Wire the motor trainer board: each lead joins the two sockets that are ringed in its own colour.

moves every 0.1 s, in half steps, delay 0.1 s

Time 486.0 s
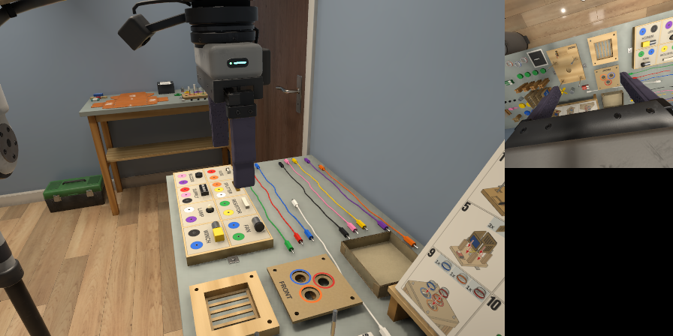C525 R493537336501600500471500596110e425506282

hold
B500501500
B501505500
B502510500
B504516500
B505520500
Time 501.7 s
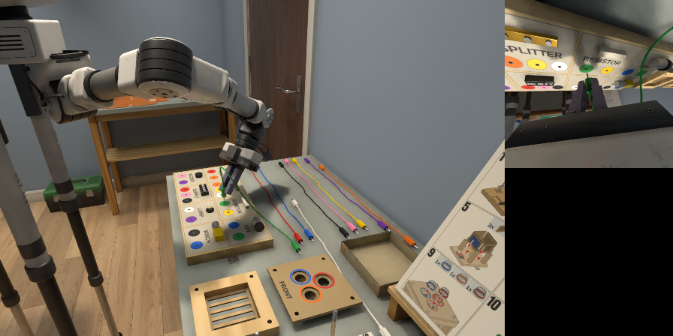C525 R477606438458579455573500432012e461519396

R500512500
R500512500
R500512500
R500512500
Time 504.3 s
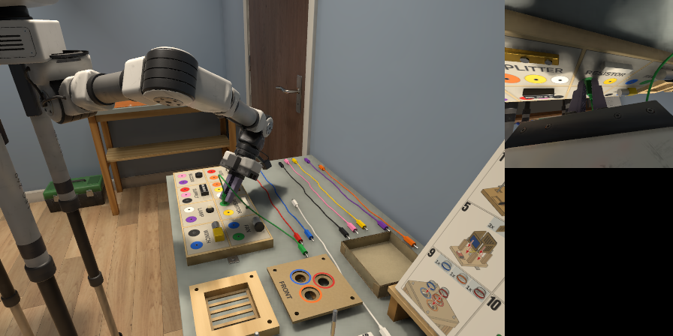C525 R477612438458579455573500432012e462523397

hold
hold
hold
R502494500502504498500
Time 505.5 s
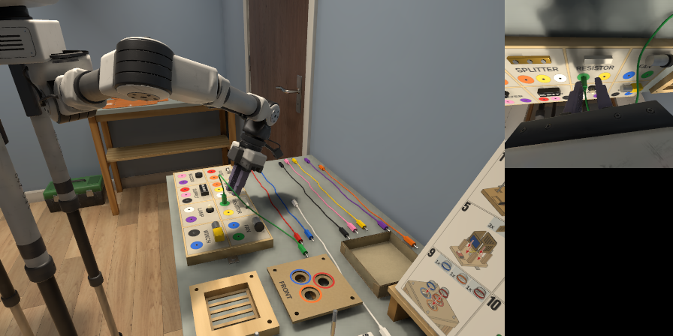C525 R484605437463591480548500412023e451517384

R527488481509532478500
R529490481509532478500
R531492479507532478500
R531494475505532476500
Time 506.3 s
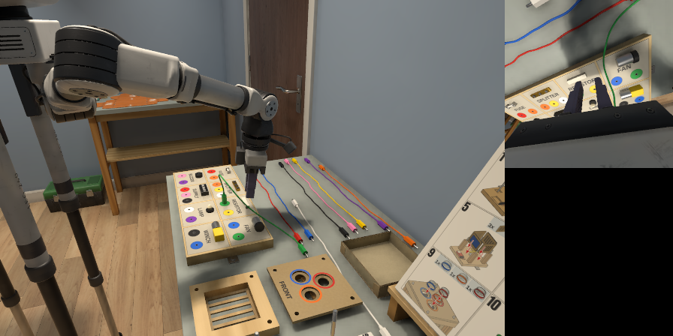C525 R496601427491600500504500400023e436512372

R534502466499532476500e473526471
R534504466497532476500e477520477
R534504466495532476500
R532506466495532476500
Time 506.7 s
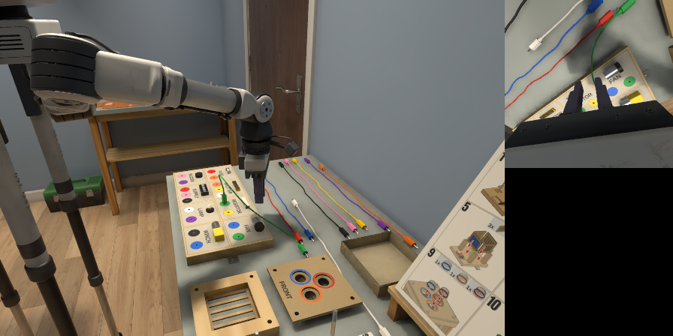C525 R503602420508600498480500402023e431515368

R532506464493532476500
R532506464491532476500
R531506467489532476500
R531508467489532478500e506508502
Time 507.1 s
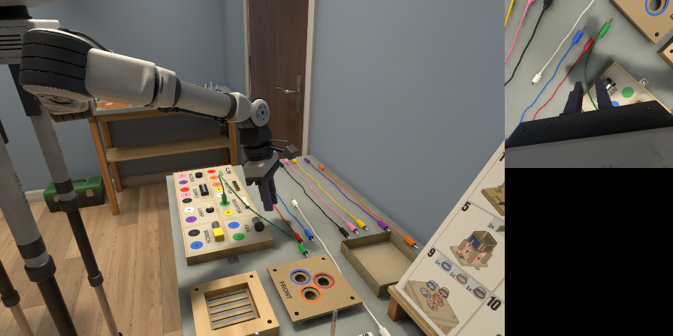C525 R510603413523597489458500409023e430513368

R529510467489532478500e508528496
R527510469487532481500e514528499
R527508471485532481500e522516509
R525510473483532481500
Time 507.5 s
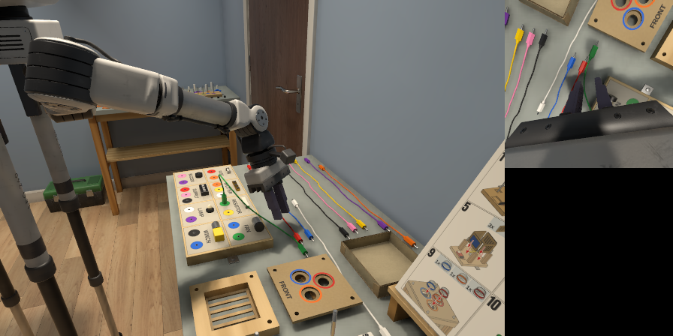C525 R516605406532591475439500421023e433517369

R523510473483532481500
R521512475481532483500
R519512477481532485500
R517512479479532487500
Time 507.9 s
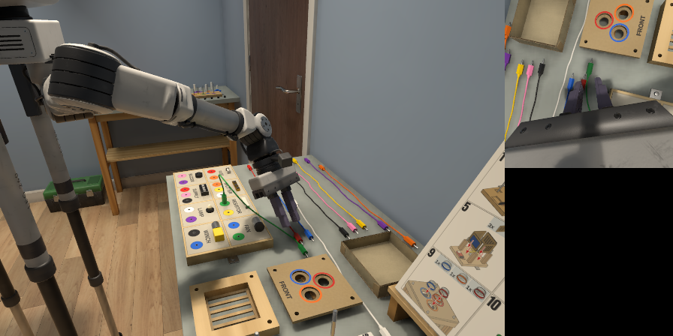C525 R521607400535583456422500437023e441520373

R513510481479534487500
R511510485479532487500
R509512488477532489500
R508510490478530491500
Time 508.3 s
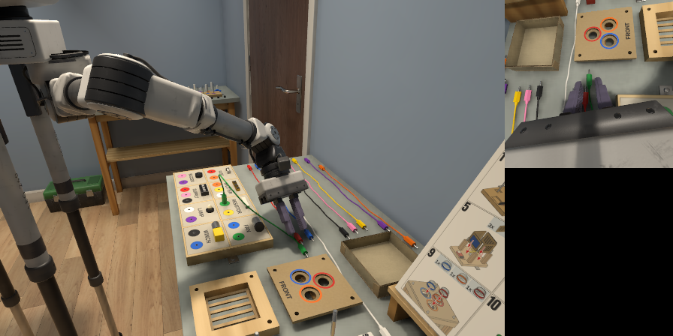C525 R523609397530572437410500457023e450525380

R506510496482524493500
R502508496488518495500
R500508498492512498500
R500508498494508500500
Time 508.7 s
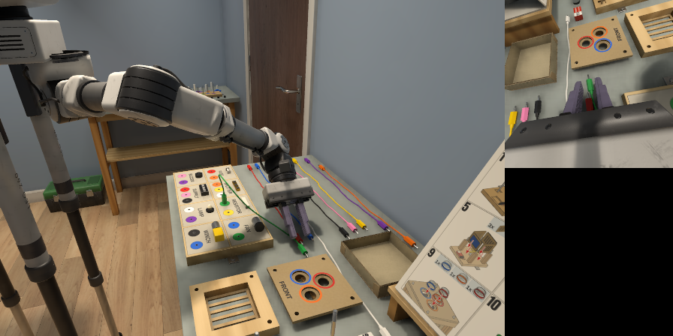C525 R524611395521563425404501473023e456530386

R502506498
R502504500500500500500
hold
hold
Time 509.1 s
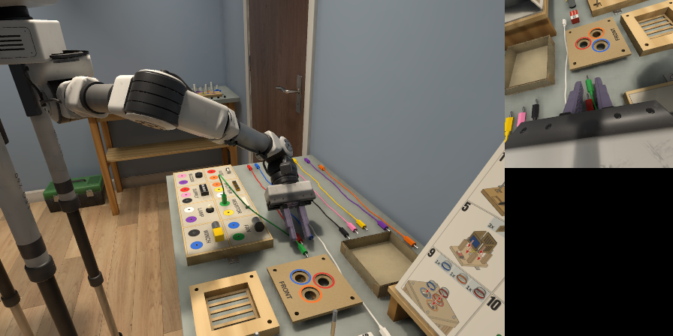C525 R525613395519562424403500475023e457531387

R500504500
R502508498
R502510496
R502512496
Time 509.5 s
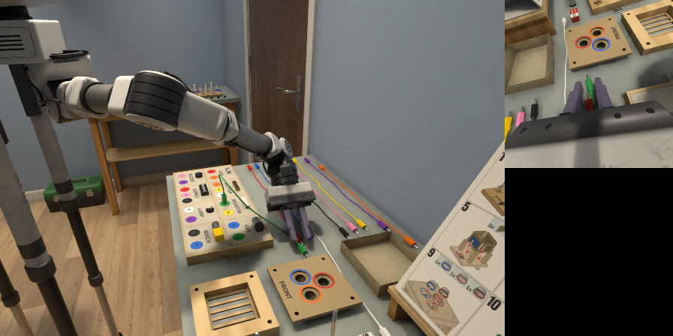C525 R525614395520562424403500475023e457532387

R502512498
R502510496
R502510496
R502510494
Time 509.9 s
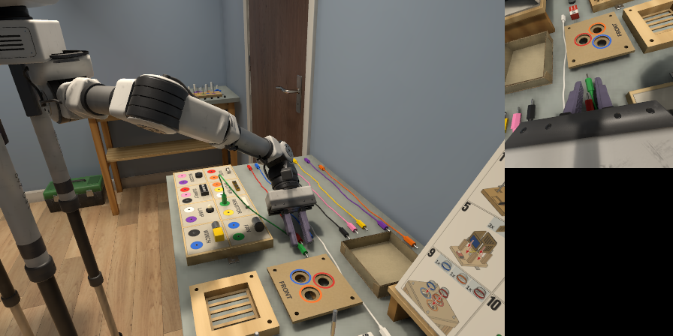C525 R525616394520562424403500475023e457533387

R502512496
R502512496
R500512498
R500512498
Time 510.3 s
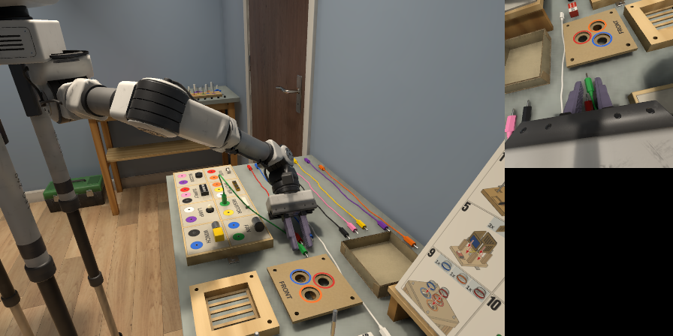C525 R526618393520562424403500475023e458535387

R500500500
hold
hold
hold
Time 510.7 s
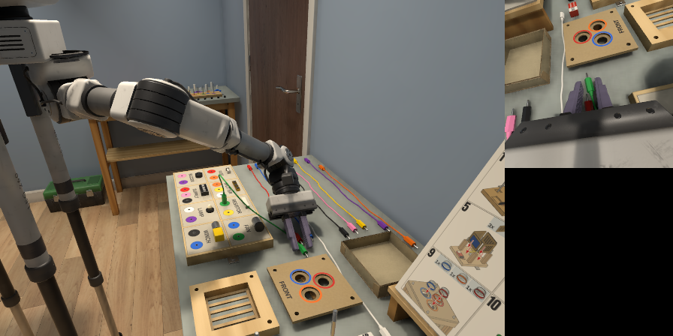C525 R526618393520562424403500475023e458535387

hold
hold
R500500500500500500477
hold
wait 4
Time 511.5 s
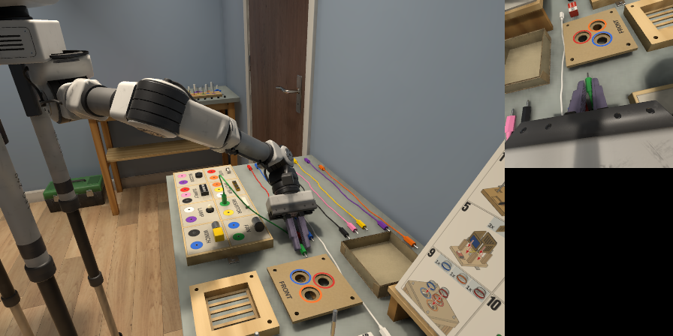C525 R526618393520562424403500475012e458535387

hold
R496490500506496502500
R492480500512492503500
R488476501520486505500
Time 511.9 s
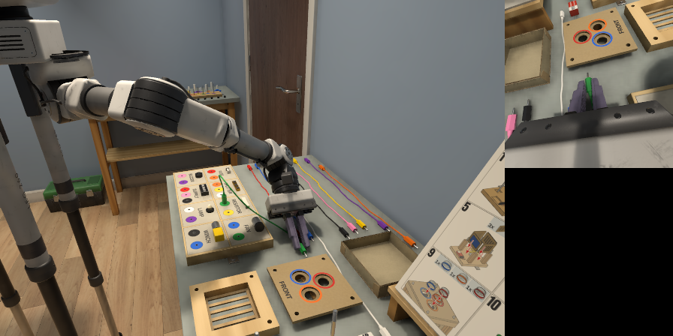C525 R525616393521565427404500472012e455532385

R486476501526480509500
R482478501529478511500
R478476501529478513500
R474476503529478515500
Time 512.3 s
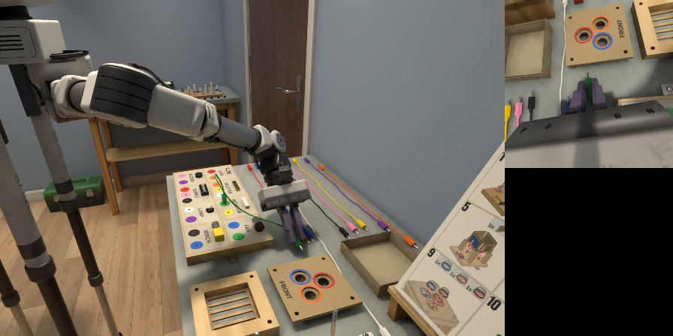C525 R521612394526579444409500458012e445525375

R474476505529478515500
R472478505529478517500
R470478503529478519500
R466478506527478519500
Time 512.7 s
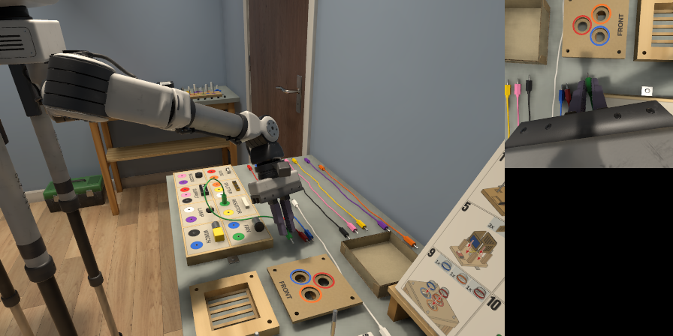C525 R515607395523591465417500444012e433521367

R464478506527478519500
R464480506525478521500
R464480506525478523500
R464482508523478523500
